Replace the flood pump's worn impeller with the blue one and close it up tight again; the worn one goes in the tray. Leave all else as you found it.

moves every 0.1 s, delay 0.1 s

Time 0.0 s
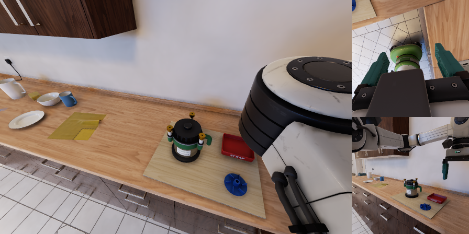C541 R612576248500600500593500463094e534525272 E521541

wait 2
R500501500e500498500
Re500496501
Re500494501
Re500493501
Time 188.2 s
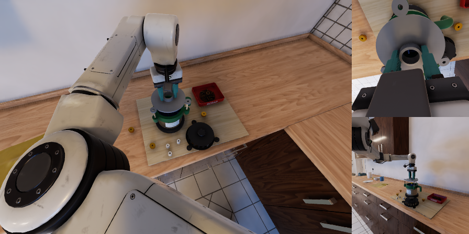C559 R494601328500600500596500528043e472544249 E486559

R500508500
R500507500
R500505500
hold
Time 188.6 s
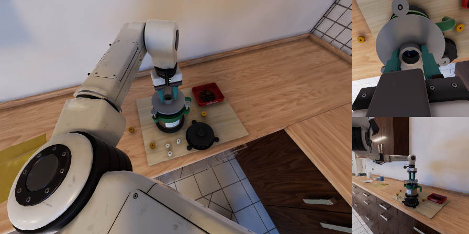C559 R494605328500600500596500528043e472546249 E486559

hold
hold
R500507500
R500515500
R500520500
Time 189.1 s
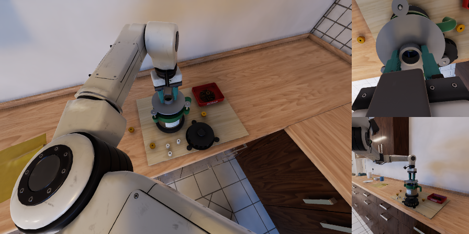C559 R494606329500600500596500528043e472547249 E486559

R500518500
R500511500
hold
hold
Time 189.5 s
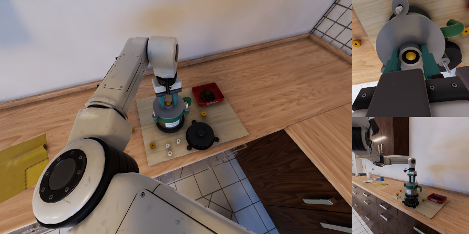C559 R494613329500600500596500528043e473551249 E486559

R501500499500500500513
hold
hold
R500500500
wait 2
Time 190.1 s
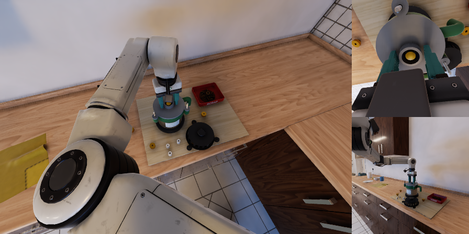C559 R494614328500600500596500528056e473551249 E486559

R500492500
R501477499e496485500
R509468494
R523468486
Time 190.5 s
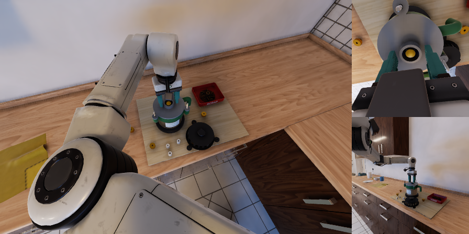C559 R494609328500600500596500528056e473549249 E486559

R538480477
R550496470e498504493
R553516467e501514494
R550533469
